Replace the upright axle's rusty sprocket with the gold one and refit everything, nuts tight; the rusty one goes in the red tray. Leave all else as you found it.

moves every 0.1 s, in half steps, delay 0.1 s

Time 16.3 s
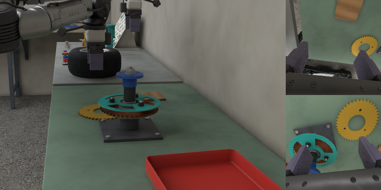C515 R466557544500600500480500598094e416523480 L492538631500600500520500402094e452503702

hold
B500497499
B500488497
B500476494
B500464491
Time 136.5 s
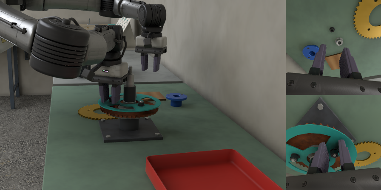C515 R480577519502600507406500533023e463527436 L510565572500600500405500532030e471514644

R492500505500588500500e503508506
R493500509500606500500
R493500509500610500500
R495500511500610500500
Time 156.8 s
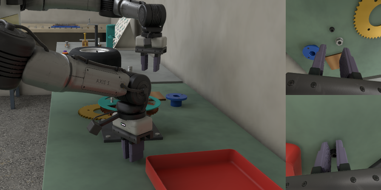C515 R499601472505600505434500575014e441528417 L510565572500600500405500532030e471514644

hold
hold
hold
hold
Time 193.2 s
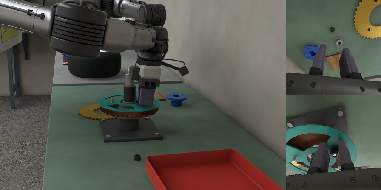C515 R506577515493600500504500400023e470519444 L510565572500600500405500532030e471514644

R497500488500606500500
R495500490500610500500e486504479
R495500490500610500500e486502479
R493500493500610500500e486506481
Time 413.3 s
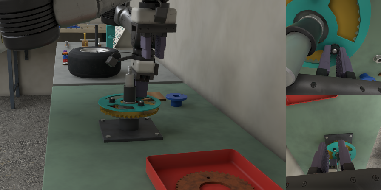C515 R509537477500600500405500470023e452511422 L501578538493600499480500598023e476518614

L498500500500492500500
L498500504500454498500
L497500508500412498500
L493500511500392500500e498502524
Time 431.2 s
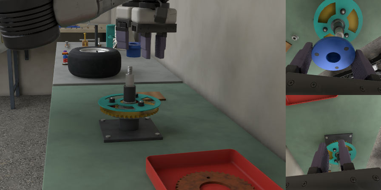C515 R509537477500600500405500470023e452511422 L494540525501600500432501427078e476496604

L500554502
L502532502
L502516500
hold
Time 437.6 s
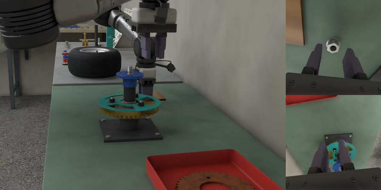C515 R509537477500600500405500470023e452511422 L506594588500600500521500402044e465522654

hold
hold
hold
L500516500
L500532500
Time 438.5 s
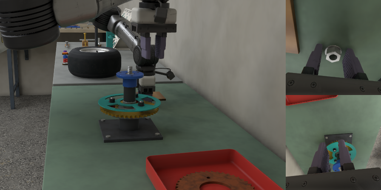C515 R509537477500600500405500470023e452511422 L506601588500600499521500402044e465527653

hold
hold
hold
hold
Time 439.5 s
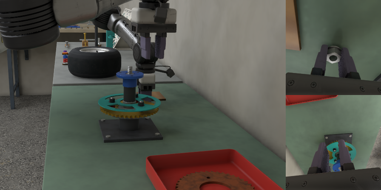C515 R509537477500600500405500470023e452511422 L505595588500600499522499402025e465522655

L494402462500486500500
L490408443500480502500
L486420423500474502500
L485428409500470500500
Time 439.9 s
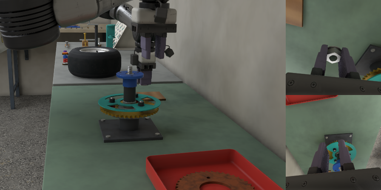C515 R509537477500600500405500470023e452511422 L504575578500600500534500406025e469512649

L484432405500468500500e529462431
L484434403500468500500
L484436403500468500500
L484434403500466500500
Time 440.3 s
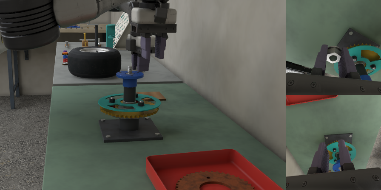C515 R509537477500600500405500470023e452511422 L500560557500600500555500417025e475505632

L484434403500466500500
L484436405500468500500e507462417
L485442413500470500500e502464423
L486454425498474500500e499470432
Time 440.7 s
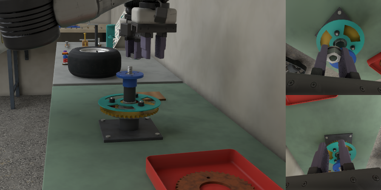C515 R509537477500600500405500470023e452511422 L496545536500600500574500433025e477497613

L490488445500482500500
L492516461500488498500
L496530478500492500500
L499528494
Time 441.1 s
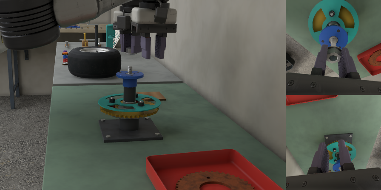C515 R509537477500600500405500470023e452511422 L494544525500600500583500444025e476497604

L502518502
L500508502
hold
hold
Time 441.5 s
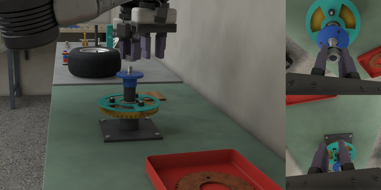C515 R509537477500600500405500470023e452511422 L494547525500600500583500444025e477499604

hold
L500502500
L500506502
L500510502
L500510502
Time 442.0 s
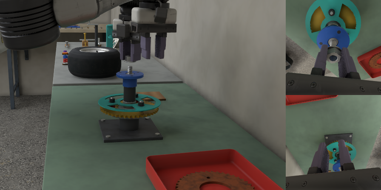C515 R509537477500600500405500470023e452511422 L494548525500600500583500444025e477499604

L500510500
L500512500
L500512500
L500510500
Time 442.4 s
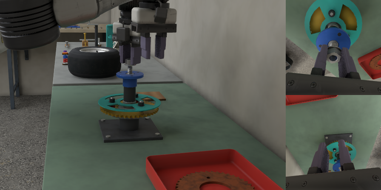C515 R509537477500600500405500470023e452511422 L494551525500600500583500444025e477501605

L500510500
L500512500
L500512500
L500512500
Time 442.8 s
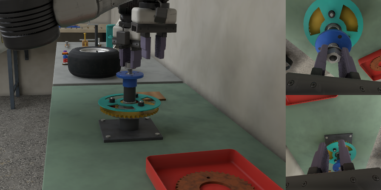C515 R509537477500600500405500470023e452511422 L494553525500600500583500444025e477502605

L500510500
L500508500
L500504500
L500502500500500500500
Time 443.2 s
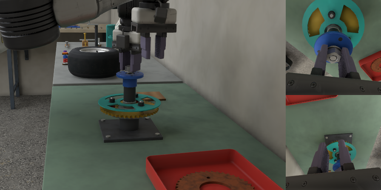C515 R509537477500600500405500470023e452511422 L494555525500600500583500444025e477503604

hold
hold
L500502500500546500500
L500502500500592500500e500502500
L500500500500608500500
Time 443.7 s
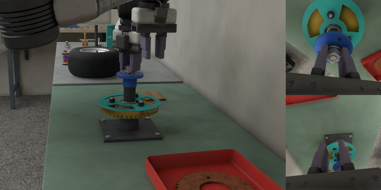C515 R509537477500600500405500470023e452511422 L494555525500600500567500426025e477504605

L500500500500608500500
L500500500500606500500e500504500
L500500500500608500500
L500500500500608500500e500502500
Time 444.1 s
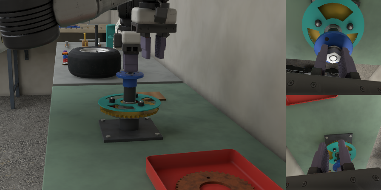C515 R509537477500600500405500470023e452511422 L494555525500600500492500400025e477505605

L500500500500608500500
L500500500500608500500e500502500
L500500502500608500500
L500500502500608500500e500498500
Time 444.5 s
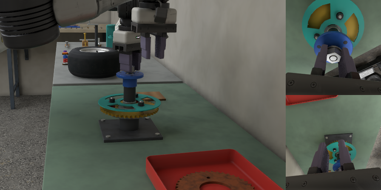C515 R509537477500600500405500470023e452510422 L494555524500600500421500438025e477505605

L500500502500606500500
L500500502500606500500
L500500502502608500500
L500500502502608500500e500500500
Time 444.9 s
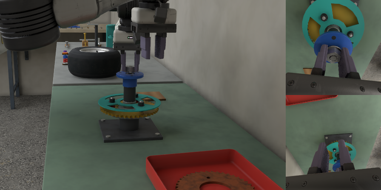C515 R509537477500600500405500470023e452511422 L494555524500600500401500515025e477506605

L500500502500608500500
L502500502502608500500
Re500504500 L502500502502608500500e500496498
L502500502500608500500
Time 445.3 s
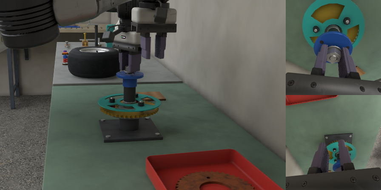C515 R509537477500600500405500470023e452511422 L494555525500600500444500583025e477506605

L502500502502608500500
L502500502502608500500
L502502502500600500511e500500498
L502502500500562500500
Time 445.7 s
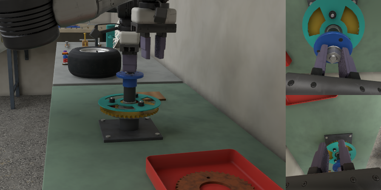C515 R509537477500600500405500470023e452511422 L494555525500600500521500598025e477507605

L502502500502522500500
hold
hold
hold
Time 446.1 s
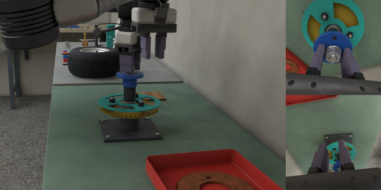C515 R509537477500600500405500470023e452511422 L494556525500600501539499592036e477506604

L500500500500492500500
L500498500500454500500
L500498500500412498500e500498500
L500500500500394498500
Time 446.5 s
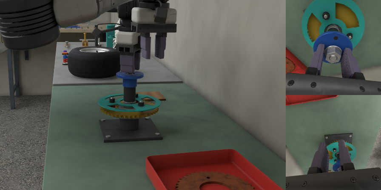C515 R509537477500600500405500470023e452511422 L494556525500600501516499599036e477506604

L500500500498392500500e500498502
L500500500498390500500
L500500500500390500500e500494498
L500502500500390500500
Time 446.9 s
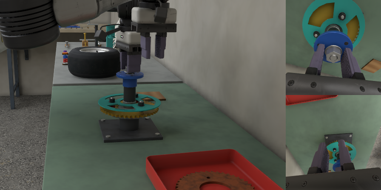C515 R509537477500600500405500470023e452511422 L494556525500600500437500578036e477506605

L500500500500390500500
L500498500500390500500e500498500
L500500500500390500500
Re500500500 L500500500500390500500e500494500
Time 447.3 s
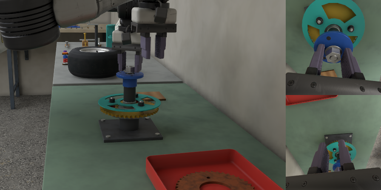C515 R509537477500600500405500470023e452511422 L494555525500600500400500506036e477506605

L500500500500390500500
L500500500500390500500
L500500500500390500500e500498500
L500500500500390500500
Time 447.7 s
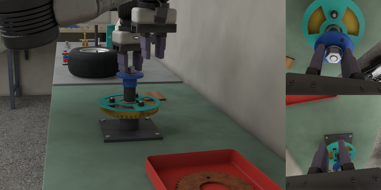C515 R509537477500600500405500470023e452511422 L494556525500600500429500429036e477505604

L500500500498390500500e500496502
L500500500498390500500
L500498500500390500500e500492498
L500500500500392500500
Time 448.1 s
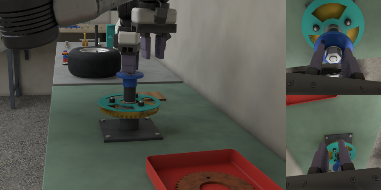C515 R509537477500600500405500470023e452511422 L494556525500600499505499400036e477504605

L500500500500398500479
L500500500500436500500
hold
L500500500500498500500
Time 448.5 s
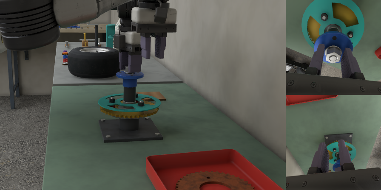C515 R509537477500600500405500470023e452511422 L494556525500600500560500420029e477504605

L500500500
hold
hold
hold
L500500500500546500500e500498500
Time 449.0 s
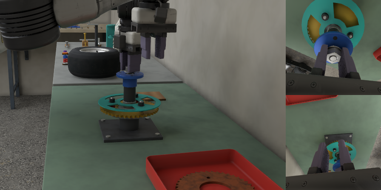C515 R509537477500600500405500470023e452511422 L494556525500600500560500420025e477504605

L500500500500594500500
L500500500500608500500
L500500500500610500500e500502500
L500500500500610500500
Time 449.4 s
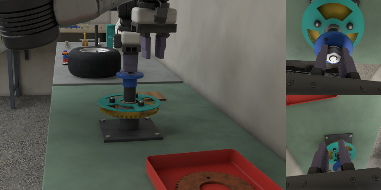C515 R509537477500600500405500470023e452511422 L494556525500600500488500401025e477505605

L500500500500610500500
L500500500500610500500e500500498
Re500500500 L500500502500610500500
L500500502500610500500
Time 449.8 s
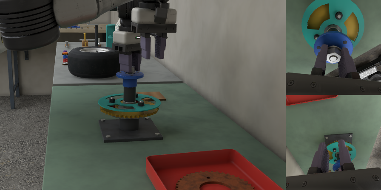C515 R509538477500600500405500470023e452511422 L494556525500600500418500442025e477505605

L500500502502610500500
L500500502500610500500
L500500502500610500500
L500500502502610500500e500500498
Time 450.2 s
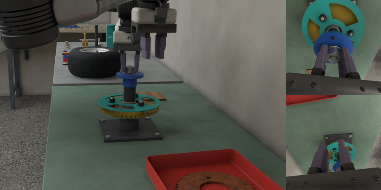C515 R509537477500600500405500470023e452511422 L494556525500600500402500522025e477506605

L500500502502610500500
L500500502500610500500
Re500502500 L502500502500610500500e500498500
L502500502502610500500
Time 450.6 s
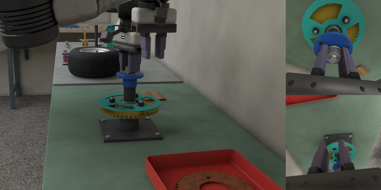C515 R509537477500600500405500470023e452511422 L494556525500600500451500587025e477506605

L502500502500610500500
L502500502500610500500
Re500502500 L502500502500602498511e500496500
L502500500500564500500
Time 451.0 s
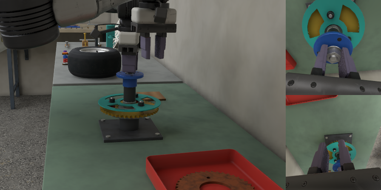C515 R509537477500600500405500470023e452511422 L494556525500600500530500595025e477507605

L502500500500522500500
hold
hold
hold
